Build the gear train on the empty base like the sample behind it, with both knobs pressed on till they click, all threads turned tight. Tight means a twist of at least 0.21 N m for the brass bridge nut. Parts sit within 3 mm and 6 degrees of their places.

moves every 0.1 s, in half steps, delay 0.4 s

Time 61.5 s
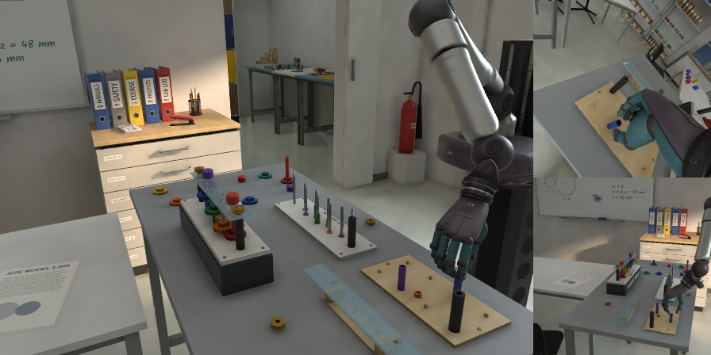C520 R592618429500600500428500430025t514527624i521567625m504567626r487568622l472569609e594500507

Rt500503500i500496500m500495500r500495500
Rt500502500m500495500r500497500
Rt500502500i500498500m500499500
Rt500503499m500498499
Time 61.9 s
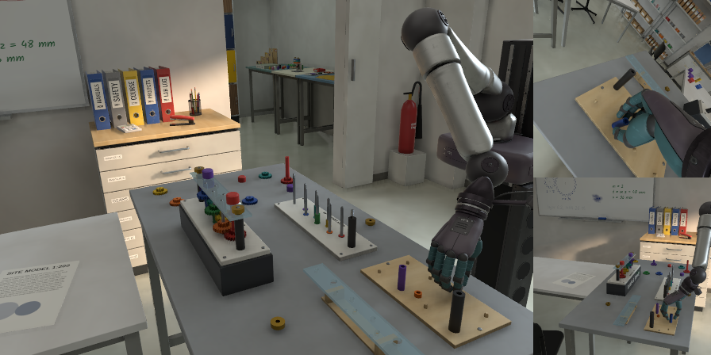C520 R591623429500600499428500430016t515532624i521563625m504563625r487560622l473562609e591505506

Rt500508498i500496499m500497499
Rr500497500l500497500
Ri500496498r500496500l500496500
Ri500496499m501497499
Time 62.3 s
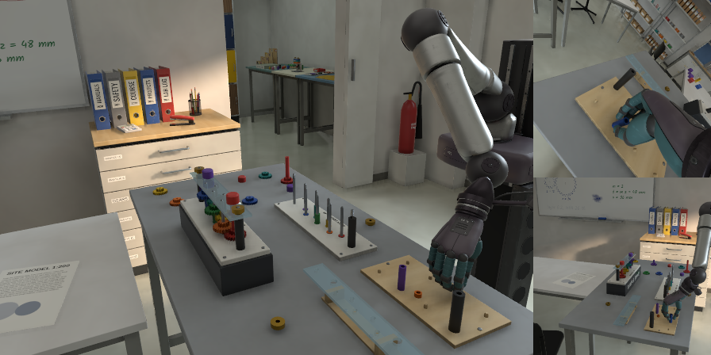C520 R591623429500600499428500430010t515535624i521559625m504559625r487558622l473559609e591505506

hold
hold
R503466503r500499500
R503434503
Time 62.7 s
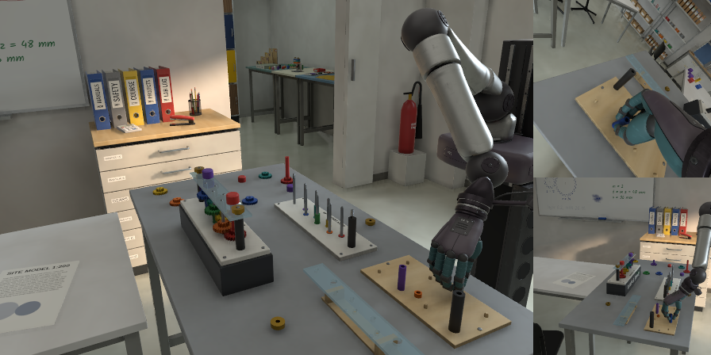C520 R591623429500600499428500430007t515537624i521558625m504558625r487554622l473556609e591505506

R501406502
R501404502e541436539
R500432503
R500466503
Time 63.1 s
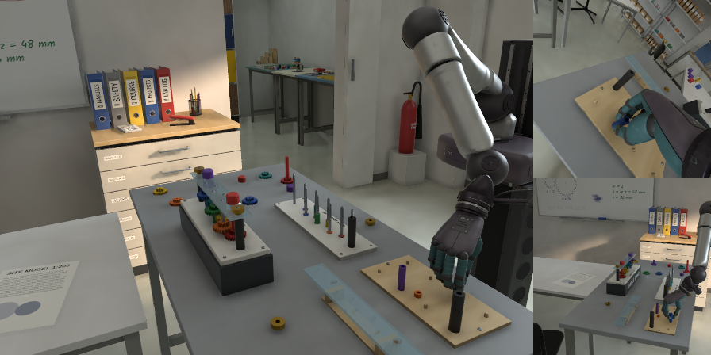C520 R591619429500600499428500430007t515536624i521558625m504558625r487553622l473555609e593501507

hold
R501498502
hold
hold
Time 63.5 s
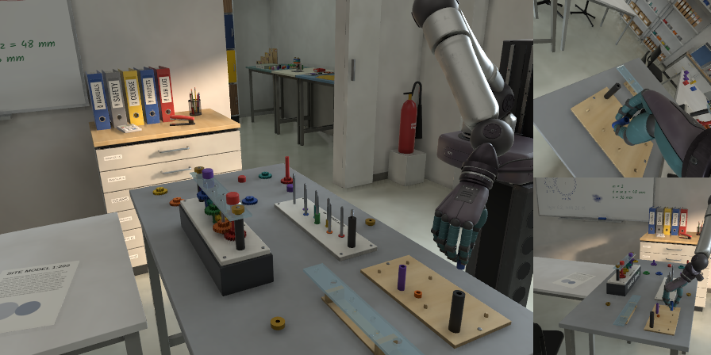C520 R591606429500600499428499430007t515536624i521558625m504558625r487553622l473555609e598492513

hold
B503497500
B512488500
B523478500
B530471499
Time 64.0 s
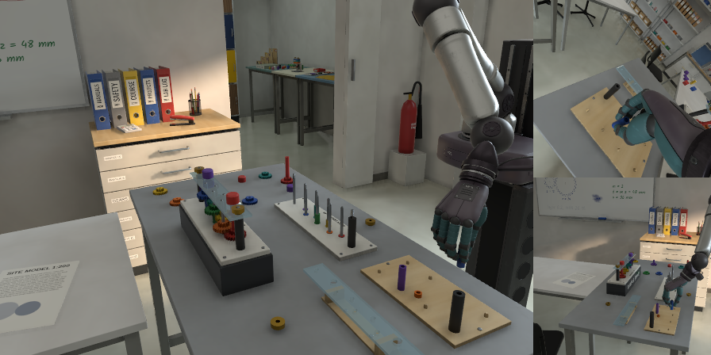C520 R592606429500600499428500430007t515536624i521558625m504558625r487553622l473555609e598492513

Rt501506499 B529472499
B520481499
hold
hold
